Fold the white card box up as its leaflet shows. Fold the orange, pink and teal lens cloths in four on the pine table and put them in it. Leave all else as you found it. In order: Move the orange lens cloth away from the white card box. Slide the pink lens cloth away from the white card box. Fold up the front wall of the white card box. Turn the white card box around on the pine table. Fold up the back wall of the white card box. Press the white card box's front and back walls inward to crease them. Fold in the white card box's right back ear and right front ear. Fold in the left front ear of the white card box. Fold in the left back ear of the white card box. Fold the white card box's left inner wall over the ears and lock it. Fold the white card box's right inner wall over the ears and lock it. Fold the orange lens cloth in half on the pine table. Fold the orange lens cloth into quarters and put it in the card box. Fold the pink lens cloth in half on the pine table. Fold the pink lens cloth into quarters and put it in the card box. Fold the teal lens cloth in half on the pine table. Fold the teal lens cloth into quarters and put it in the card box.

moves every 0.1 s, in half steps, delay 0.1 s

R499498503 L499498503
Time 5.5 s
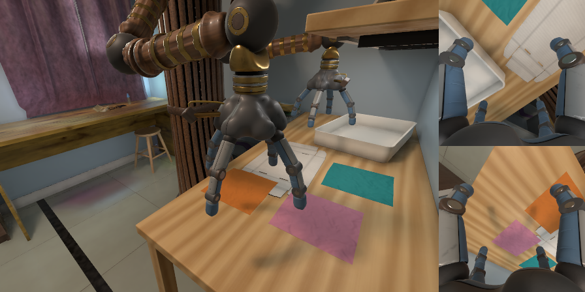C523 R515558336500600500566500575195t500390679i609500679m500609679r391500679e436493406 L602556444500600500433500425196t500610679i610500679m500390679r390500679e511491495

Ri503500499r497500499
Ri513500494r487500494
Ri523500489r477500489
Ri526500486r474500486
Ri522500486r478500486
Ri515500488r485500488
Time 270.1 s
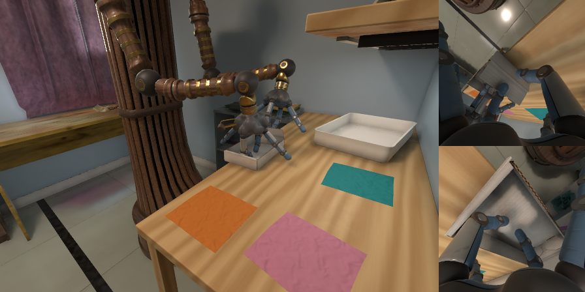C523 R533588433513598516558479579026t500478678i646500657m500524679r355500659e428519463 L558575469473590465556544571030t500525679i646500657m500476679r355500659e490523549

L479504476502500499500m499497501
L482508477
Rt500484507 L482516479
L486522482m500492504
L487524484503500497500m500491504
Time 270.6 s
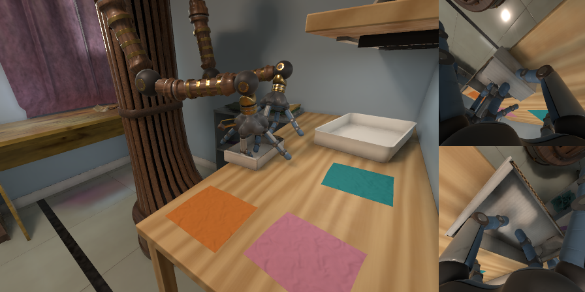C523 R533588433513598516558479579026t500478678i646500657m500524679r355500659e428519463 L554578463473590466556543571026t500525679i646500657m500479676r355500659e489523549

L491518489505500496500m500491504
R493518503 L493512494507500495500m500493503
L494510496507500495500m500498501r499500499
L494508496507500495500t500496498i498500502m500506497r501500500
L495508498507500495500t500495498i495500504m500510496r503500503
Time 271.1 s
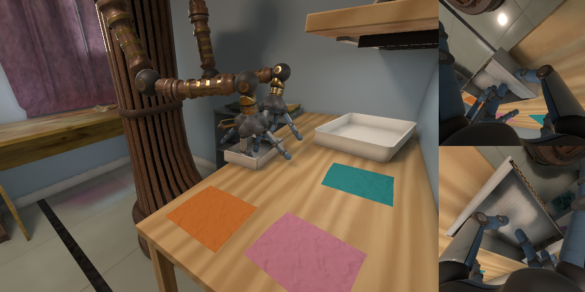C523 R533588433513598516558479579026t500478678i646500657m500524679r355500659e428519463 L553581462477593471557537573033t500525678i646500658m500473679r356500660e488523548

L497506497507500495500i494500506r504500503
L497506497507500495500i494500505r503500502
Rt500484506 L494504496507500495500i494500504m500504498
L494504496505500496500i497500502r505500504
L497504497503502497500m500502499r507500505
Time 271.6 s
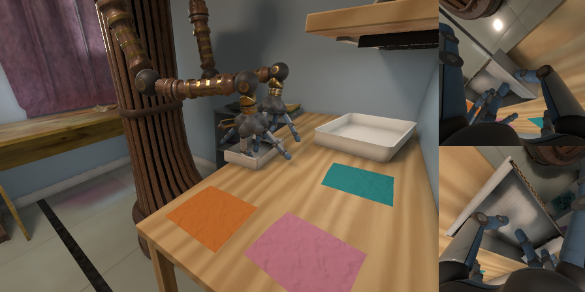C523 R533588433513598516558479579027t500477678i646500657m500524679r355500659e428519463 L553582462482595476559530575026t500524678i633500668m500479677r362500664e488523548

Li503500498
hold
Li503500498r504500502
Li501500499r504500502
Lr504500502
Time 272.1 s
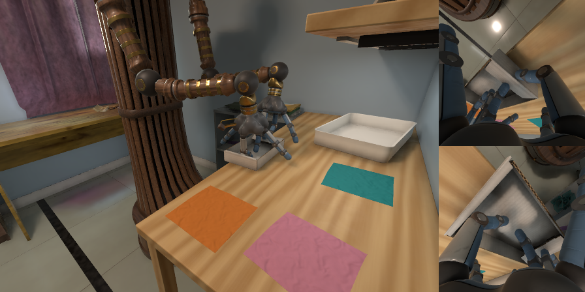C523 R533588433513598516557479579027t500477678i646500657m500524679r355500659e428519463 L553582462483596477560529575026t500524678i635500666m500479677r371500670e488523548

L497504497502500499500i499500501r503500502
L497504497504500498500i497500502r504500502
L497506497505500496500i496500503r504500503
L497506499507500495500i497500502m500501500
L497506499507500495500i498500501r502500501
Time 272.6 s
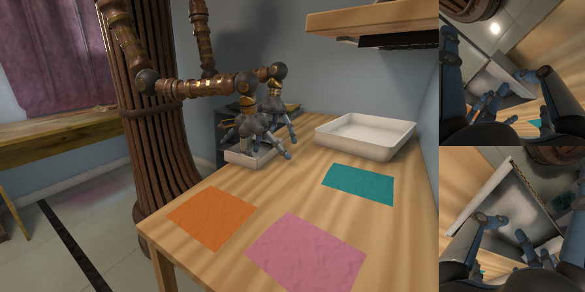C523 R533588433513598516557479579027t500477678i646500657m500524679r355500659e428519463 L553582462485597481560524576025t500523677i632500669m500478677r376500673e488523547

Rt500485507 L497508499507500495500r501500500
L497508499508500494500i499500501r499500499
L497510499508500494500i497500501
L497512499508500494500t500499500i498500501m500502499r498500499
L496512500508500494500i501500499
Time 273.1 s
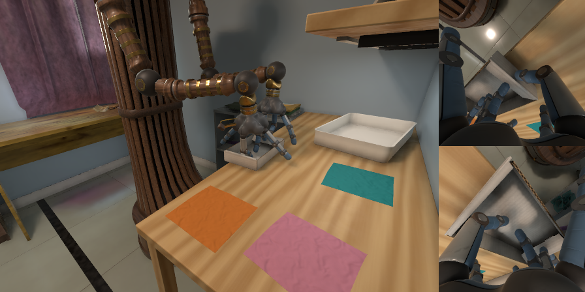C523 R533588433513598516557479579026t500478678i646500657m500524679r355500659e428519463 L553584462490599487561516578023t500522677i628500671m500480676r376500673e488523546

L496512500510500493500i498500501
L497512499509500492500
L497512499509500492500
Rt500484506 L496514502510500493500
L496514502508500494500
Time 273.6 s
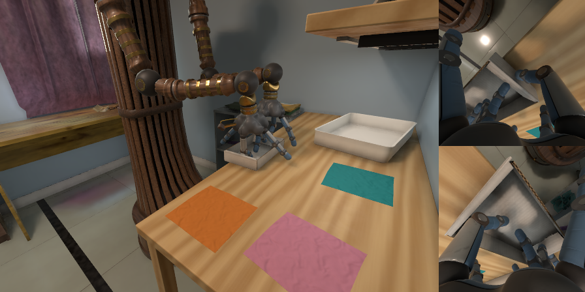C523 R533588433513598516557479579026t500478678i646500657m500524679r355500659e428519463 L553586462497600496562505578023t500523678i626500672m500480676r375500673e488522544

L498512501508500494500
L498512501508500494500
L498512501508500494500
Rt500484507 L498512501508500494500
L498512501507500495500
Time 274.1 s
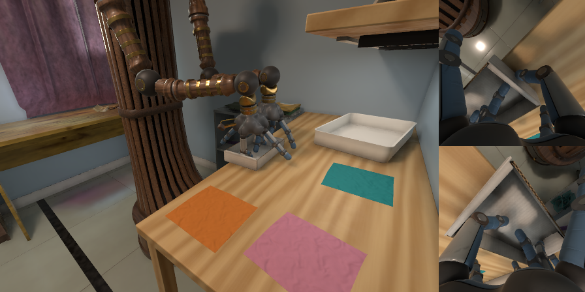C523 R533588433513598516557479579026t500478678i646500657m500524679r355500659e428519463 L553588462502600503562496579023t500523678i626500672m500481676r375500673e488522542

L498512501505500496500r499500499
L499510503505500496500
hold
L499506503m500499501
hold
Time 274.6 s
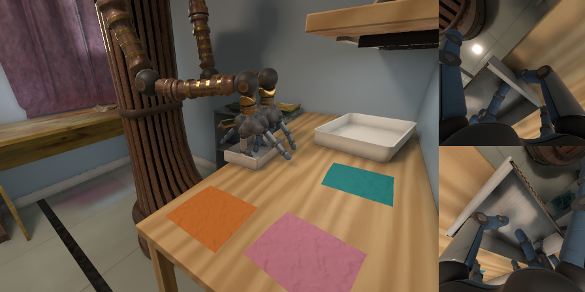C523 R533588433513598516557479579026t500478678i646500657m500524679r355500659e428519463 L553589462505600505562493578022t500523678i626500672m500481675r374500672e487522542

hold
L500504504t500492496i502500499m500508497r497500499
Rt500483506 L502504504499500503500t500488493m500513493
L502502506497500503500t500487493m500514493
Rt500483507 L502500506497500503500t500487493m500514492
L502498506495500504500i499500500m500516491r501500500
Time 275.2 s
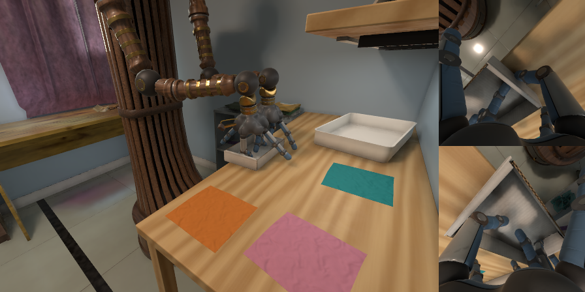C523 R533588433513598516557479579026t500478677i646500657m500524679r355500659e428519463 L553589462503600504562495578018t500520676i628500671m500483675r371500671e488522542

L502498504495500504500t500488493m500516491r502500501
L502498504494500502500t500487493m500518490
L502498506494500502500i499500501m500519489r501500501
L502498506495500504500t500486492i498500501m500521487r502500501
L502498506495498504500t500486492m500523486
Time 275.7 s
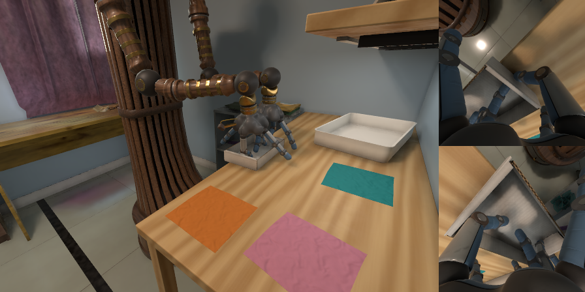C523 R533588433513598516557479579026t500478678i646500657m500524679r355500659e428519463 L553589463499600498562502578017t500519676i627500672m500482675r373500672e488522544

L502498506497498503500t500485492i497500501m500524485r503500501
L502496506496500502500t500485491i498500501m500526483r502500501
L502498506496500502500t500485491i498500501m500527482r502500501
Lt500484490i498500501m500529480r502500501
L502498504498500501500
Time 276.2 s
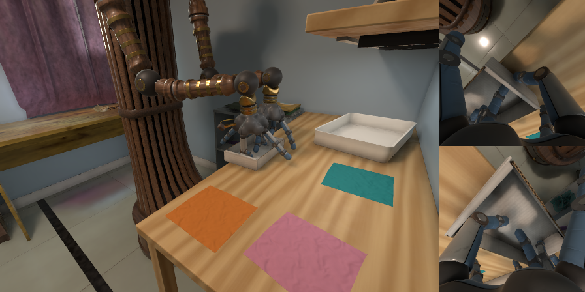C523 R533588433513598516557479579026t500478678i646500657m500524679r355500659e428519463 L554589463497600495562506578016t500517676i623500673m500482676r377500673e487523545

Lt500483490i498500502m500531479r502500501
Lt500483489i497500502m500532477r503500502
hold
Lt500482488i497500501m500534475r503500502
hold
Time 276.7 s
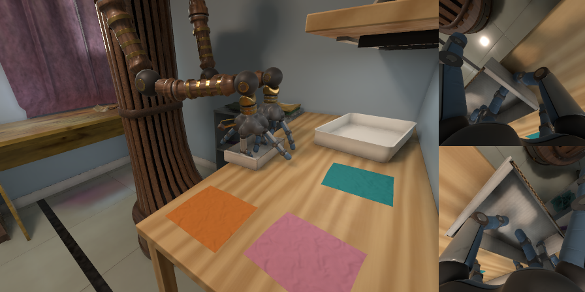C523 R533588433513598516557479579026t500478678i646500657m500524679r355500659e428519463 L554590463496600495562506578009t500515675i619500675m500487674r380500675e487523545

Lt500482488i498500501m500530477r503500501
Lt500482489i498500501m500525480
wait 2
L497494499502500499500t500482488i498500501m500527479r501500501
L497496499506500498500
L497498497507500495500
